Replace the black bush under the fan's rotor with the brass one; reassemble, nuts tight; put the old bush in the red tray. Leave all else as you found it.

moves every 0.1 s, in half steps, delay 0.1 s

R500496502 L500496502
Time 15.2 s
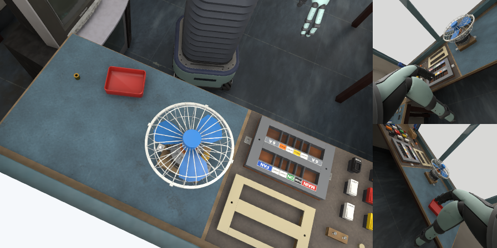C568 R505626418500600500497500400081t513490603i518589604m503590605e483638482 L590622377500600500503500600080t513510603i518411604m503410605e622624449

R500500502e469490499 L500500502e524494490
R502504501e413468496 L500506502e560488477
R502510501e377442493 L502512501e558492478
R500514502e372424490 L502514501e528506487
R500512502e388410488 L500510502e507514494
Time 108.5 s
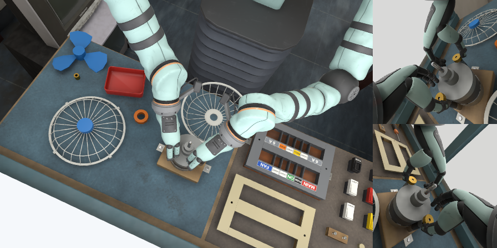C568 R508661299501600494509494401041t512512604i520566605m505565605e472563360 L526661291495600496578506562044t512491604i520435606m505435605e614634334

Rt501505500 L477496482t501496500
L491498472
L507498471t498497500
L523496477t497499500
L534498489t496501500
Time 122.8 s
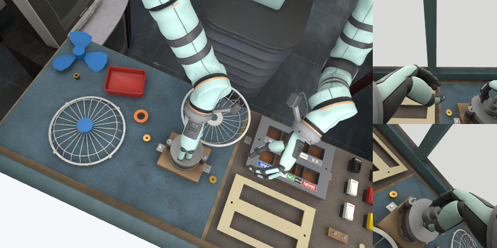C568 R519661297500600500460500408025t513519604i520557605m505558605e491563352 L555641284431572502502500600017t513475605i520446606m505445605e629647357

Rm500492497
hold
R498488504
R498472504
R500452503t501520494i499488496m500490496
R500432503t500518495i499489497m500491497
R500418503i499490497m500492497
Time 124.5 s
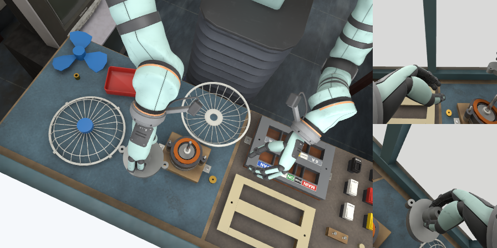C568 R492638285500600501460501408025t512520604i520556605m506558605e476552361 L555641284431572502502500600017t513475605i520446606m505445605e629647357

R455594480e490604492
R461598486e500606493 L492498506e500498497
R470602492e517602493 L475500513e503496491
R482592495e527594493 L459502519e493496490
R494576499e529580497 L445506526e486496488
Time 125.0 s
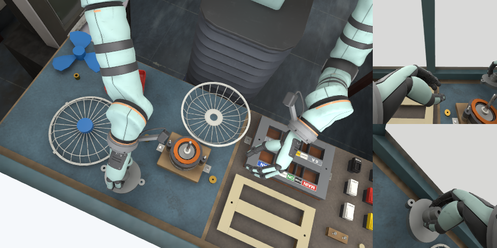C568 R478666279500600501460501408025t512520604i520556605m506558605e475577358 L552642285431572501502500600017t513475605i520446606m505445605e629647356

R503558500e526562499 L437508529e481496487
R506540501 L436508530e479496483
R504522502t502513497i499493498m499494498 L434508531e483490475
Rt500501500i500499500m500499500 L435508529e482488474
R503498505t500499500i500501500m500501500 L442510526e476490480
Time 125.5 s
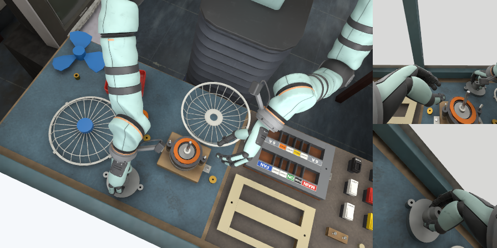C568 R477681278500600501460500408025t512519604i520556605m506558605e481592358 L535645292431572501502500600017t513475605i520446606m505445605e624645352

Rt500499500i500502500m501502500 L452510522e479490480
Rt500499500i500502500m500502500 L461510515e485492481
Rt500498500i500503500m500502500 L471516508e491492484
Rt500492500i500510500m500509500 L478518503e496490483
Rt501492500m500509500 L482516503e497490482
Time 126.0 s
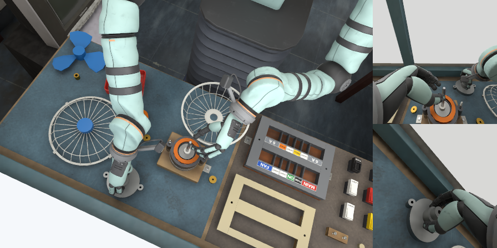C568 R477682278500600500460500408031t512517604i520559605m506561605e481592358 L523649297431572501502500600017t513475605i520446606m505445605e619643347

Rt501494500m500506500 L487512502e498494487
hold
hold
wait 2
Rt500501500
hold
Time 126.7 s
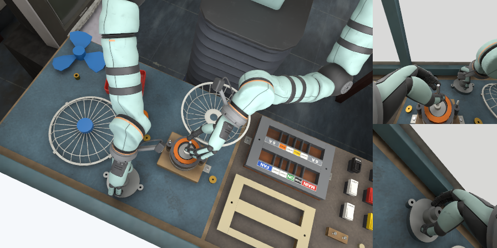C568 R477681278500600500460500408046t513510604i520568605m506569605e481592358 L520652297431572502502500600017t513475605i520446606m505445605e618642345

R502494503
hold
R502496503
hold
R502496503
Lt500497500i500504500m500503500
Lt500494500i500506500m500505500
Li500506500m500505500
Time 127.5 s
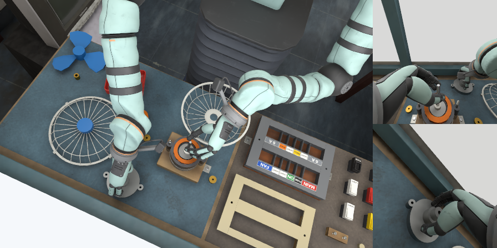C568 R477681278500600500460500408046t513510604i520568605m506569605e481592358 L520652297431572502502500600016t513475605i520446606m505446605e618642345

Lt500495500i500507500m500505500
Lt500495500i500507500m500505500
Lt500495500i500506499m500505500
Lt500498499i500503499m500501499
Lt500493497i499504498m500502498
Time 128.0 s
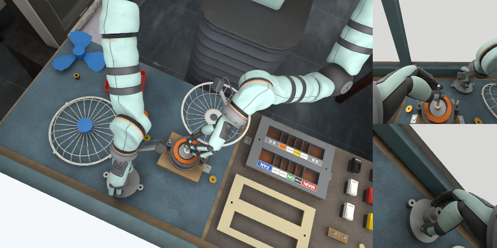C568 R477681278500600500460500408046t513510604i520568605m506569605e481592358 L520652297431572502502500600003t513470605i520455606m505453606e618642345

Lt501488495i499505497m500504497
Lt501487495i498506497m499505497
hold
Lm499505498
hold
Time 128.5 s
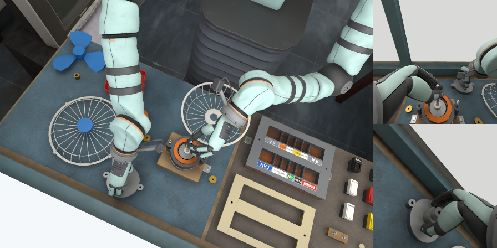C568 R477681278500600500460500408046t513510604i520568605m506569605e481592358 L520652297431572502502500600000t513467604i519457605m505453604e618642345

hold
L501484502
L501472502
L500462503
L502456503
L504452502e492490486
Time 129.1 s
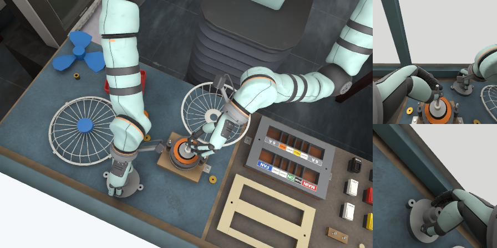C568 R477681278500600500460500408046t513510604i520568605m506569605e481592358 L520648297431572502502500600000t513467604i519457605m505452605e617641344

R502494503 L501446502e493484473
R502482503 L501438502e489482474
R501468504 L507438500e486486480
R502450506 L526450492e507490485
R507438507t500503500i500497500m499497500 L549470483e534496489
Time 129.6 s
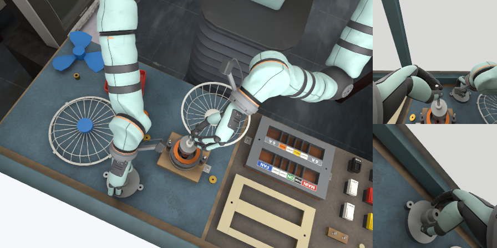C568 R477678278500600500460500408046t513510604i520568605m506569605e480588358 L520633297431572502502500600000t513467604i519457605m505452605e614638339

R528428515498500501500t500505500i500495500m499495500 L567484477e552498491
R553428527t500505500 L575494475i500504499m500507497e561500494
R569434532496500501500t500504500i500495500m500495500 L575496472e565496496
R578442536496500501500t500503500i499498500m500499500 L574496473e565492499
R587456534497500502500t501512498i499494499m500495499 L572496474e565490499
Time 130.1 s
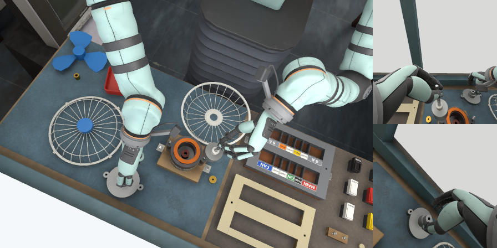C568 R486661282499600498460497408036t513515604i520563605m505564605e475570358 L537630290431572502502500600000t513467604i520457605m505453605e628637338

R591472529497500502500t500501500i500499500m500499500 L570498475
R591486522496500501500t500509498i500494499m500494499 L558496479
R584498515496500501500t499496501i500502501m500501501 L542496483
R564502511 L521496492
R543500509
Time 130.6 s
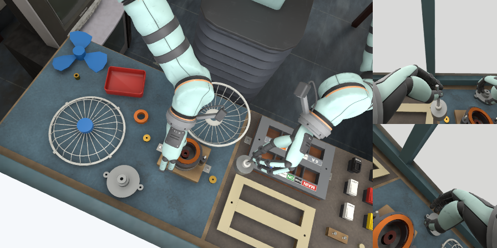C568 R510655288497600493460493408024t513522603i520558605m505559605e482565355 L554630283430572502503500600000t513467604i520457605m505453605e643635338

R521498505
hold
hold
R498498504498500501500
hold
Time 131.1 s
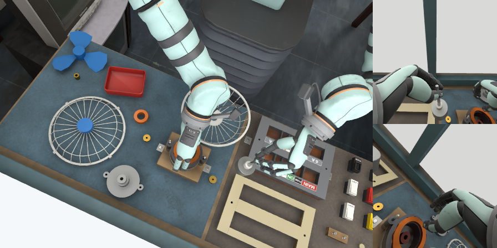C568 R516655289497600493461493408031t512518604i520561606m505562605e485566354 L555630283431572502502500600000t513467604i520457605m505453605e643634338

hold
R500496503
hold
L498496504
R498496501
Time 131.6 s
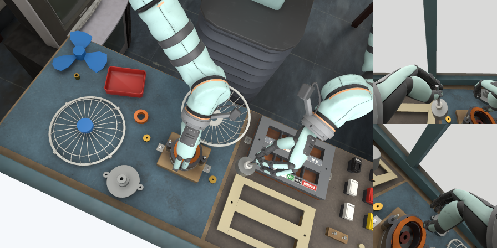C568 R516655289496600493461492408031t512518604i520561606m505562605e485566354 L555630283431572502502500600000t513467604i520457605m505453605e643634338

hold
hold
hold
R498512504
R498526504500498500500
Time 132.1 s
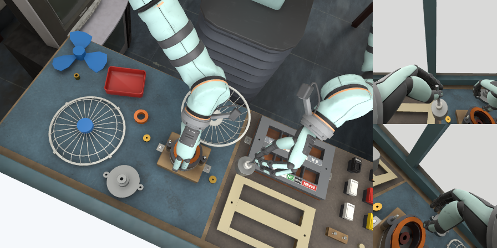C568 R516655289496600493461492408031t512518604i520561606m505562605e485566354 L554630283431572502502500600000t513467604i520457605m505453605e643634338

R501536504e508528497
R500538503e509532496
R498536504499500498500e506532498
R500532503
R500528503 L498494504498500501500
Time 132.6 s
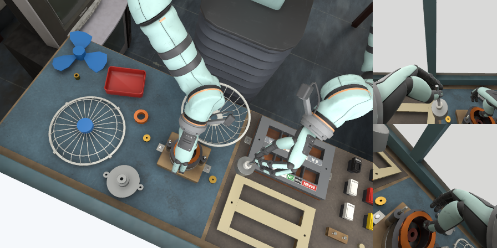C568 R516665289497600493461492408031t512518604i520561606m505562605e486573353 L554630283431572502502500600000t513467604i520457605m505453605e643635338

R500524503500500500500
R501512504
hold
hold
Rt500503500i500496500m500497500
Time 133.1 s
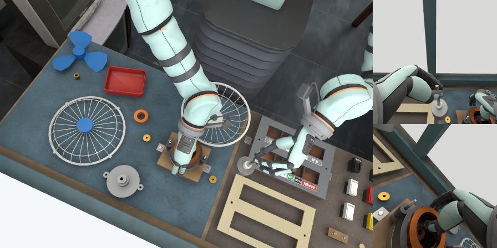C568 R516671289497600493461492408031t512518604i520561606m505562605e487578353 L554630283430572501502501600000t513467604i520457605m505453605e643635338

Rt500505500i500494500m500495500
Rt500505500i500493500m500495500
Rt500505500i500493500m500494500
Rt500504500i500493500m500494500
Rt500504500i500493500m500494500 Lt503489496i498504498
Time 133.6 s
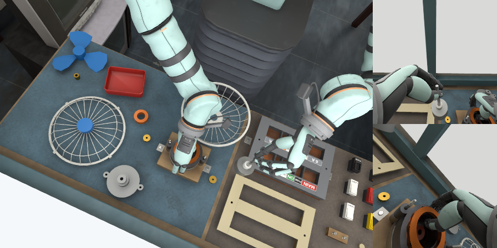C568 R516671289497600493461492408020t512523604i520555606m505556606e487578353 L554630283430572501502501600000t513467604i520457605m505453605e643635338

Rt500504500i500493500m500494500
Rt501500500i500498499m500494500
Rt501508498i499493498m500496498
Rt503525489i497485493m499489493
Rt505538479i495478490m499483489
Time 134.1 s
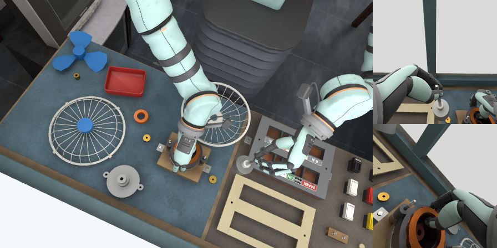C568 R516670289497600493461492408013t513525605i520550606m505550606e487578353 L554630283430572501502501600000t514467604i519457605m505453605e643635338

Rt504531485i496482492m499486492
Lt501488496i499503499m500506497
Ri495482492
hold
Rt506533482i496479490m502484491
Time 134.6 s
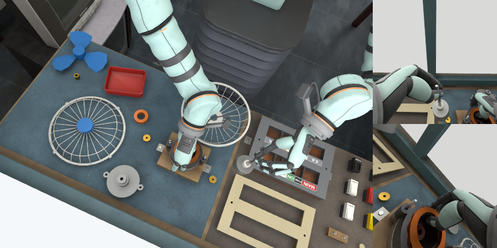C568 R516671289497600493461492408009t512528604i519549606m502549605e487578353 L554630283430572501502501600000t514467604i519457605m505453605e643635338

Rt504530485i496481491m503486493
R500496503502500499500 Lt500489496
R498496501514500495500t503534482i494479490m497484491 L502496503
R498494501525500490500t504537478i495477488m496482489
R500490500528500488500t503534481i496479490m496484491
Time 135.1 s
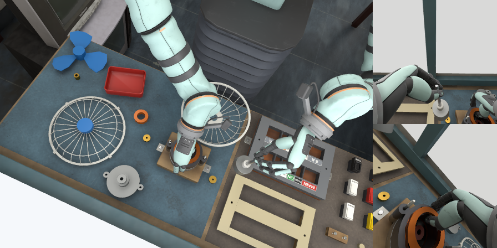C568 R515671289499600497461497408010t514527604i520549606m508550605e488577353 L554630283430572501502501600000t514467604i519457605m505453605e643635339

R500482500525500487500t504538478i495478489m496481489
R498464501519498492500t506541474i494477488m499481489
R500450503513498494500e496470501
R501446504511500495500
R501448504509500496500
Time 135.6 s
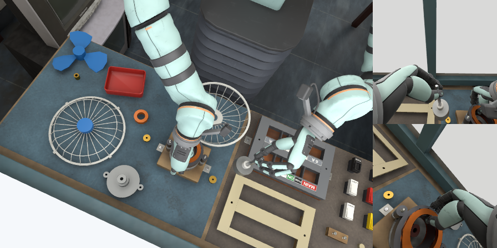C568 R515666288507598517462518409010t514526604i520549606m505549605e487573352 L554630283430572501502500600000t514467604i519457605m505453605e643635339

R503448505503500498500 L501494504
R503448508498500501500
R502450506496500501500
R502456506496500501500 Lt499489496
R501472504
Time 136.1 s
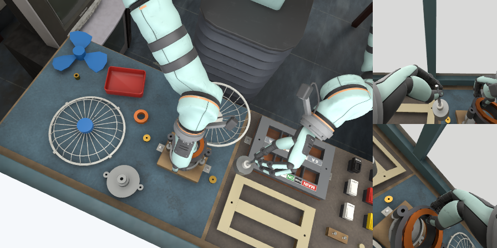C568 R516654289508598518462519409010t513527604i520548606m505549605e485564354 L554630283430572501502501600000t514467604i519457605m505453605e643635339

R498482501
hold
hold
hold
hold
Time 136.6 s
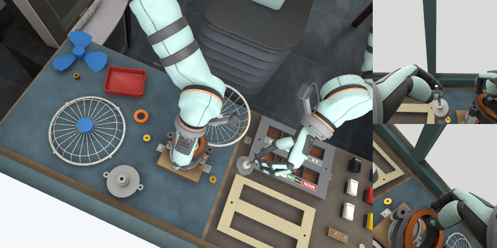C568 R516651288507598517462518409010t513527604i520548606m505549605e485562354 L554630283430572501502500600000t513467604i519457605m505453605e643635339

R499494506
R500494507
hold
hold
R494492523501502502500
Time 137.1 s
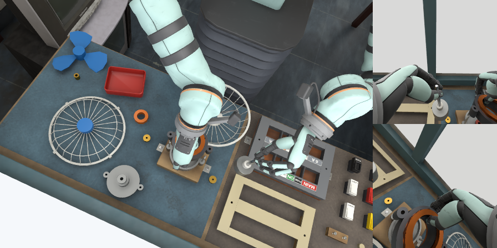C568 R516651289507598516462518409010t513527604i520548606m505549605e485562354 L554630283430572501502501600000t513467604i519457605m505453605e643635339

R489492547500502503500
R480494573498502504500
R474494592496504505500
R470494604495506506500e467464526
R470498607495506506500
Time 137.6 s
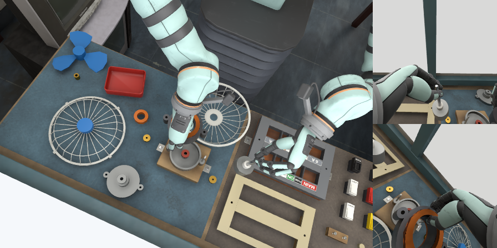C568 R512651303504599514460514410010t513527604i520548606m505549605e478555358 L554630283430572501502501600000t513467604i519457605m505453605e643635339

R471508605499504506500
R472520603e450520530
R472532600e438546536
R473540597e432572545
R473542594e431582555 Li500503499m500507496
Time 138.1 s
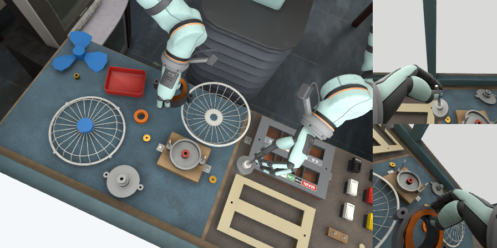C568 R505654327501599510457509410010t513527604i520548606m505549605e465557367 L554630283430572501502501600000t513467604i519457605m505453605e643635338

R477546586500500500500e442584557
R486556564e465584544
R494562536
R499558516e498562514
R501548504e500556514
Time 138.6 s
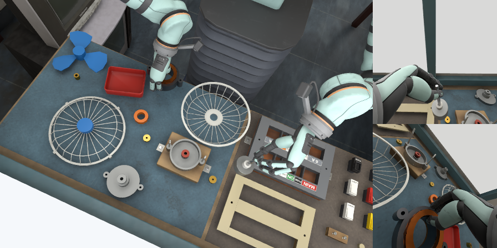C568 R498672349501600509456509410010t512527604i520548606m506549605e452579379 L554630283430572501502501600000t513467604i520457605m506453605e643635338

R501534502
R500524503t505534482i496482492m499485492
R501510502t501513496i499494498m500495498
Rt500499500i500501500m499500500
R501496502500500500500t500499500m498501500
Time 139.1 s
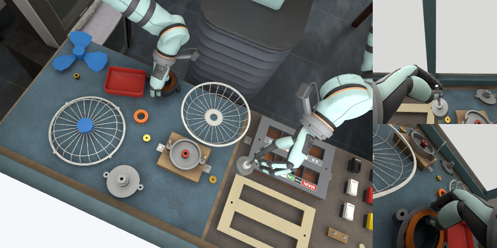C568 R498682349500600510456509410011t512526605i521548606m508550605e452589381 L554630283430572501502501600000t513467604i520457605m506453605e643635338

Rt500499500i499502500m499502500
Rt500499500i499503500m500503500
Rt501496500i500507500m500506500
Rt501491499i500512499m500511500
Rt501493499i500510499m500508500
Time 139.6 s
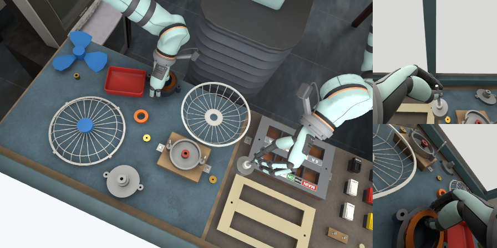C568 R498682349500600510456509410018t512522605i520552606m506553605e452589381 L554630283430572501502501600000t513467604i520457605m506453605e643635338

Rt500496500i500506500m500505500
hold
Rt500501500 Lt501488495
Rt500501500
hold
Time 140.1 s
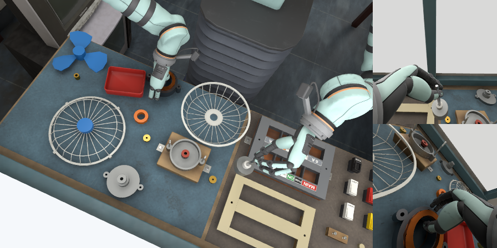C568 R498681349500600510456509411033t513516604i520562606m506561605e452589381 L554630283430572501502501600000t513467604i520457605m506453605e643635338

hold
hold
hold
R502498499
hold
hold
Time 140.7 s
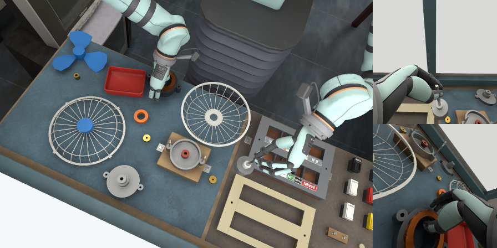C568 R499682349501599510456509411033t513517604i520562606m506561605e453589381 L554630283430572501502501600000t513467604i520457605m506453605e643635338

hold
R501482502
R501468502
R500456503
R500448503e493460500
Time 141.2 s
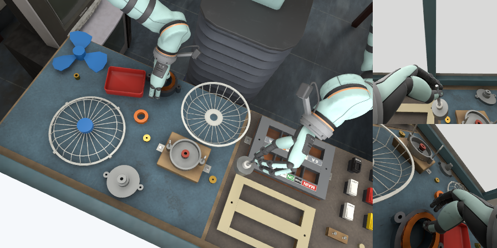C568 R499677349501600510456509411033t513517604i520562606m506561605e452587381 L554630283430572501502501600000t513467604i520457605m506453605e643635338

R501454502
R501466502
R501480502
hold
hold
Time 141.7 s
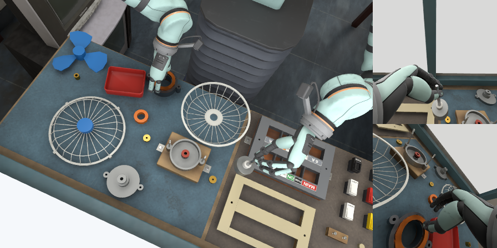C568 R499669349501600510456509410033t513517604i520562606m506561605e450580382 L554630283430572501502501600000t513467604i520457605m506453605e643635338

hold
Rt500499500i500501500
Rt500494501i499508501m499492495
Rt500484501i496518501m499479481
Rt500477500i496523499m499478468
Rt500478498i495519497m499484465
Rm499494477
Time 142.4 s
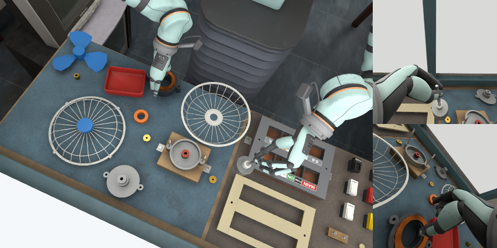C568 R499669349500600510456509411049t513500605i518582606m504540581e450580382 L554630283430572501502501600000t513467604i520457605m506453605e643635338

Ri496505498m501498488
hold
Rm501500497
hold
hold
R505490487t500508501i499494502
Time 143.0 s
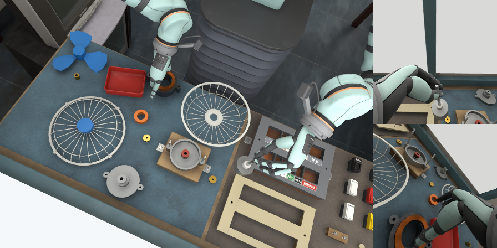C568 R499669349500600510456509411061t513489603i513589604m505537562e450580382 L554630283430572501502501600000t513467604i520457605m506453605e643635338

R513480469t500512497i499489499
R523470450497498500500t500515491i500489497
R529462433496498501500t500512487i500489490
R532456424496498501500t500510489i500490487e533470457
R534456420494498499500t501511493i501490490e536470458
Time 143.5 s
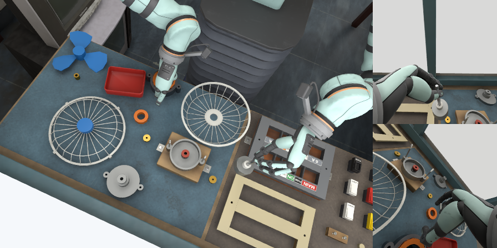C568 R504662336500600508457508410036t513507595i513574599m505537562e454576376 L554630283430572501502501600000t513467604i520457605m506453605e643635338

R535460417493498500500t501510497i501490495e539480461
R534468416493496500500t500502499i500499498e541488461
R534480413t500503499i500497499m500500499
R536494412494498499500t500502500i500496500m500500501
R537506413493498500500m500500501
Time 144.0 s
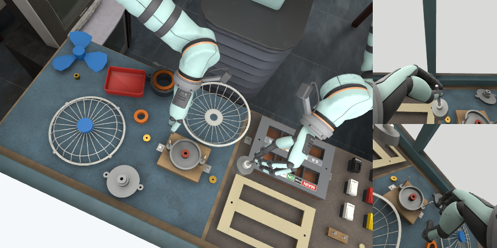C568 R513655311500600504459504409023t513516590i513565591m505537562e466571365 L554630283430572501502501600000t513467604i520457605m506453605e643635338

R533522421493496500500
R521550449i500498500m500500499
R506576481t500499500i500500501m500500499e532562490
R499576498t500499500i500498500e522558497
R498562504t500501500i500501500e517550500
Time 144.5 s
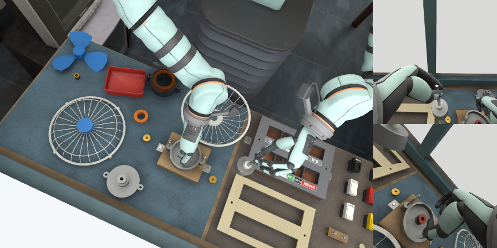C568 R519668296500600501461501408019t514517590i514560592m505537562e478582357 L554630283430572501502501600000t513467604i520457605m506453605e643635338

R499546506t500501500
R500528503i500501500
R500514503
hold
hold
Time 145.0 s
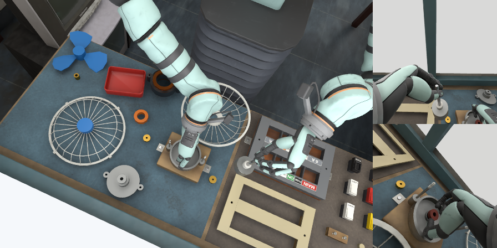C568 R519677296500600501461501408018t514518590i514561592m505537562e481591358 L554630283430572501502501600000t513467604i520457605m506453605e643635338

Rt500503500i500497500
Rt501505500i501495500
hold
Ri501495500
Ri500495500
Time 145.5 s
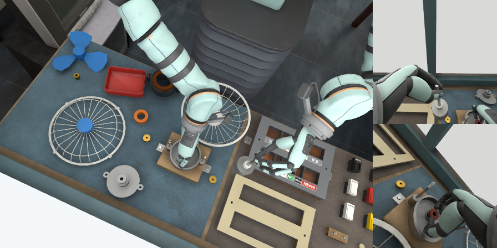C568 R519677296500600501461501408012t514522590i515556592m505537562e481591358 L554630283430572501502501600000t513467604i520457605m506453605e643635338

Rt500501500i500495500
Rt500499499i500499499
Rt500502499i501497498m500500499
Rt500505498i501495497m500500497
hold
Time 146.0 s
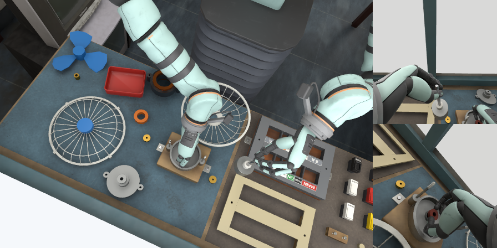C568 R519677296500600501461501408010t514522590i515554591m505537561e481591358 L554630283430572501502501600000t513467604i520457605m506453605e643635338

Rt500502499i500497499m500500497
Rt500501499i500498499m500500497 Lt502488495i499502499m499508496
R500498503
Rm500500497
hold
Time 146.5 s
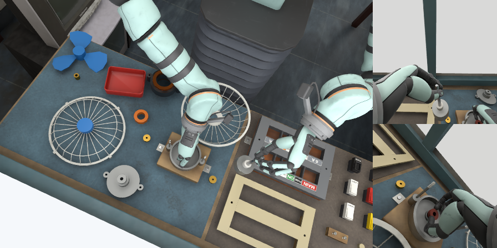C568 R519677296500600501461501408010t515523590i515554591m505537557e481591358 L554630283430572501502501600000t514467604i520456605m506453605e643635338

R500494503
R500482503
R500466503t500502500i501495499
R500446503
R498432504e486452498
